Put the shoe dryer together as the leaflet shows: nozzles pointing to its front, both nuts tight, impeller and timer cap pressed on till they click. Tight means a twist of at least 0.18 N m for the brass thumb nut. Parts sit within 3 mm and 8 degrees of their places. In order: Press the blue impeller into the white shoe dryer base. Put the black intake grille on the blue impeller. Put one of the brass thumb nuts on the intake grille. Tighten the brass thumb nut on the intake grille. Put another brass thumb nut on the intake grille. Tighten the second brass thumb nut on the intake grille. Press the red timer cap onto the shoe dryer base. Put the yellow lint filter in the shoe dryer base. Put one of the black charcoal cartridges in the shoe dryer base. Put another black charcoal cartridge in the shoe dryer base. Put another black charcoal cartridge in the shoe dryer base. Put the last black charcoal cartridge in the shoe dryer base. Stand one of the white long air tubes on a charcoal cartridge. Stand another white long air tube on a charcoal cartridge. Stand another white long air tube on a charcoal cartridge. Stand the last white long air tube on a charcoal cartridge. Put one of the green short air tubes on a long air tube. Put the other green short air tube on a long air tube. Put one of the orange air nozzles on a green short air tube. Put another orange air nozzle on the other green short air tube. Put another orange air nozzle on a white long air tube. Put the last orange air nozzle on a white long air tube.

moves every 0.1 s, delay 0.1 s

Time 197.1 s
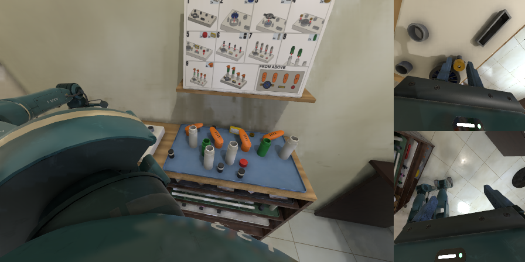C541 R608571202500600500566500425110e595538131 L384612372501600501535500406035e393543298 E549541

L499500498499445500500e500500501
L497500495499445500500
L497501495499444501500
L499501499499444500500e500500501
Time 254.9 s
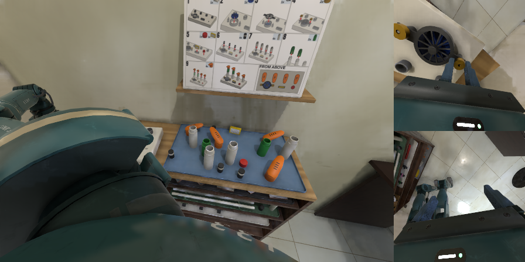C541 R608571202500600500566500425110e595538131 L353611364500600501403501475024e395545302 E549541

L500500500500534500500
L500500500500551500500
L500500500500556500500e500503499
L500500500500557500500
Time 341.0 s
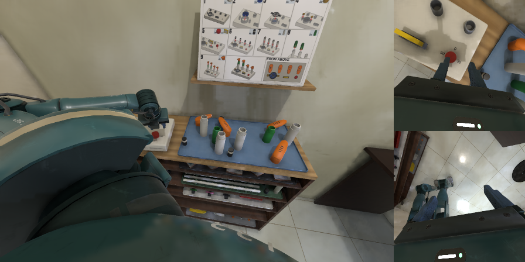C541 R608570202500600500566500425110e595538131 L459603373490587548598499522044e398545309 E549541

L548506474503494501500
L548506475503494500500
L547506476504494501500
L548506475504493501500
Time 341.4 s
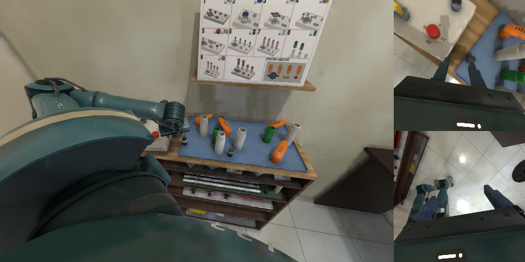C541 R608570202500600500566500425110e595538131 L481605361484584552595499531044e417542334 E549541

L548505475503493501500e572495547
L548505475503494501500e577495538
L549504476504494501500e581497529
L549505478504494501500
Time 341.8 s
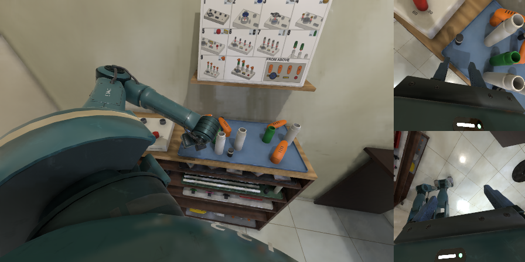C541 R608571202500600500566500425110e595538131 L501608350477581554592499540044e449540351 E549541

L550506482504494501500
L551507486504493502500
L552506493504493502500
L552506502504493503500e561500490
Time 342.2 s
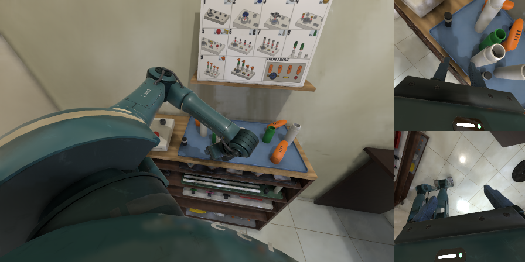C541 R608571202500600500566500425110e595538131 L523610344469576556587499549044e480544352 E549541

L547507513505493503500e553495487
L542507521506493503500e544497486
L530509520504495502500
L518509516502497501500
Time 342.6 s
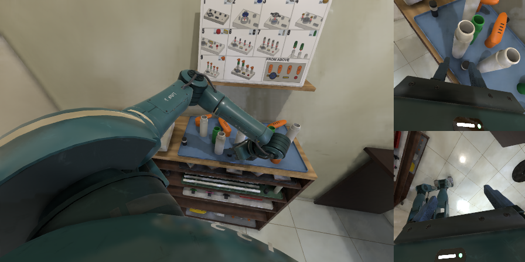C541 R608571202500600500566500425110e595538131 L539613350460571558582500557044e496543348 E549541

L507507509
L502502504501500500500
hold
hold
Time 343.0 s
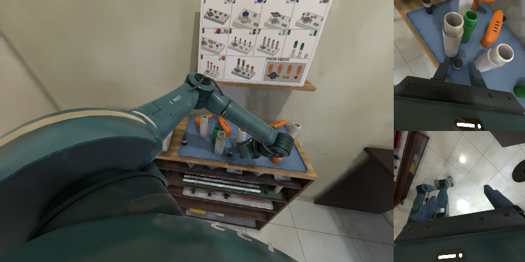C541 R608570202500600500566500425110e595538131 L542615353459570558581500558044e501545346 E549541

L498508502
L496515505
L495516505
L496513505
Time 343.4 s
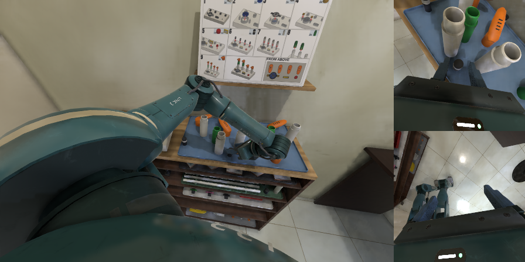C541 R608570202500600500566500425110e595538131 L541620354459570558581500558044e500547346 E549541

L497510504
L498509503
hold
hold
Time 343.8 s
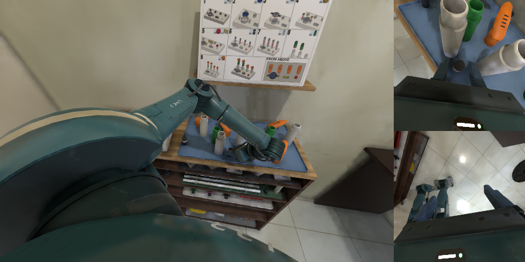C541 R608570202500600500566500425110e595538131 L540623356459570558581500558044e500549346 E549541

hold
L500500500500500500473
hold
hold
hold
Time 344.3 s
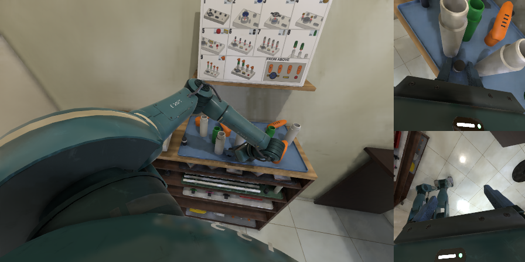C541 R608570202500600500566500425110e595538131 L540623356459570558581499558030e500549346 E549541

hold
hold
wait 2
L499493497500501500490
L498485494499501499500
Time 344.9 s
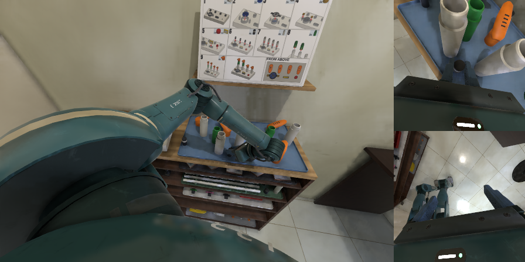C541 R608570202500600500566500425110e595538131 L540622355459570558582500558023e499548346 E549541

L493481487498502499500
L485482479498503499500
L475484477497504498500
L466485480496505498500
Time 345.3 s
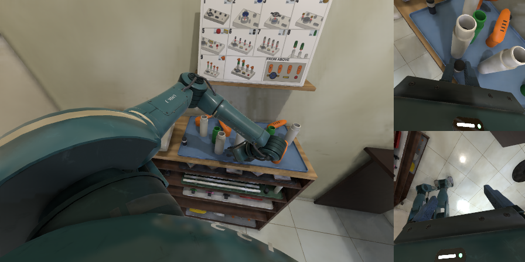C541 R608570202500600500566500425110e595538131 L534615348464573558584499554023e493544349 E549541

L458487490496506498500
L452488499496506498500
L450489509496505498500e438487508
L449490515496505499500e431488501
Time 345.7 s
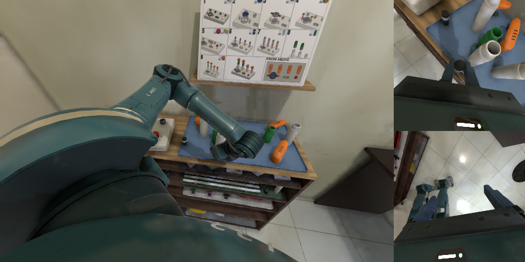C541 R608571202500600500566500425110e595538131 L515610347471577557589499547023e471540353 E549541

L450491519496505499500e426491494
L449492520497505499500
L450491521497505499500
L450491522497505499500
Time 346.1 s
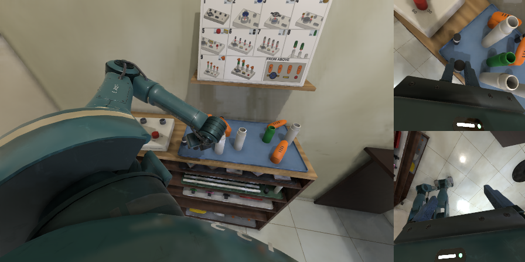C541 R608570202500600500566500425110e595538131 L494605355477581555592499540023e438538347 E549541

L451491523497505499500
L452491523497505499500
L451491523497506499500
L450492522497506499500e454517442
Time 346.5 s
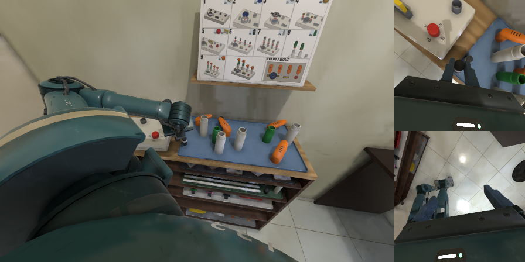C541 R608570202500600500566500425110e595538131 L474601365484584552595498532023e409545326 E549541

L451492522497505500500e465517447
L451491523497505500500
L451491523497506499500
L450491523497506499500
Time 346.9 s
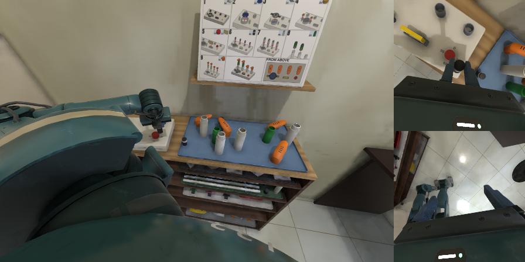C541 R608571202500600500566500425110e595538131 L453598374489586550597499525023e397550305 E549541

L450491523498506500500e490504472
L451492522498505500500e495505481
L452492522498505500500e496502486
L451492522498506500500e498500492
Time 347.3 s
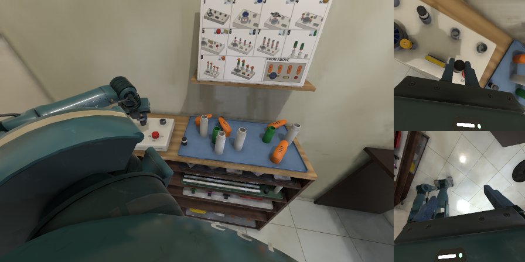C541 R608571202500600500566500425110e595538131 L435595383492588548598499518023e394552297 E549541

L451493522498506500500e499501496
L450494523499506500500
L450496523501506500500
L450498522502506501500e502502506
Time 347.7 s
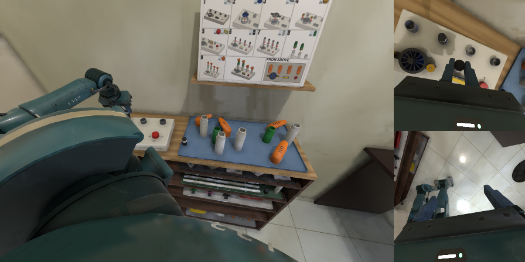C541 R608571202500600500566500425110e595538131 L411592394498588547600498508023e394551295 E549541

L451501522504506501500e503507506
L451505522506506501500
L451510522509506500500
L452513521512506500500
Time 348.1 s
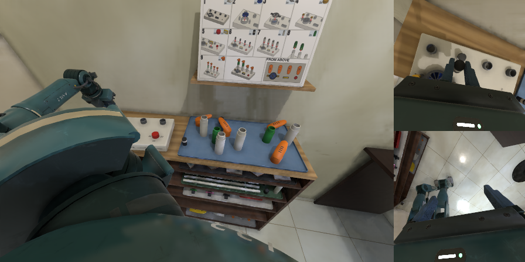C541 R608571202500600500566500425110e595538131 L393593402501585552600498501023e395553298 E549541

L455518519515505500500e506520506
L461522517515503500500e509525507
L472523512513502500500
L485519508509501501500
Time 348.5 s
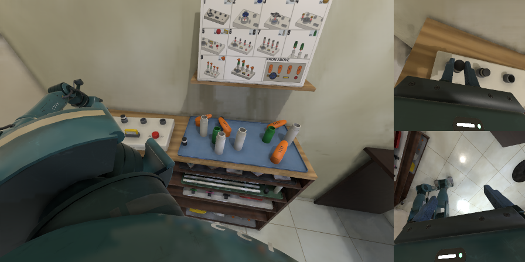C541 R608570202500600500566500425110e595538131 L374602410506572569600498494023e398562301 E549541

L494511504505500501500
hold
hold
hold
L499501498
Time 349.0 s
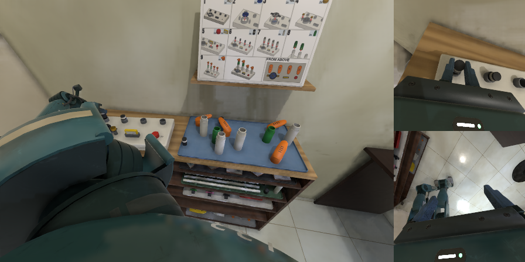C541 R608571202500600500566500425110e595538131 L372604411505569573600499494023e399565302 E549541

L498502498
L498505498
L500508500
L500509500
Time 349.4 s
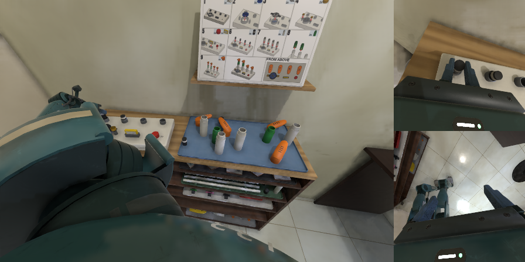C541 R608571202500600500566500425110e595538131 L372606410505569572600499494023e399566302 E549541

L500509500
L500509500
L500509500
L500506500
